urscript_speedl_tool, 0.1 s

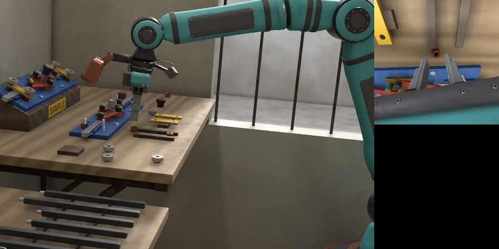R -115 398 1651, -9 100 0, 5 0 -100, 32. Camera 447, 2 24 97, 100 -7 0

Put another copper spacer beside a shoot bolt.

speedl(in_tool([0.000, 0.000, 0.000, 0.00, 0.00, 0.00]), a=5)
rq_move(181)
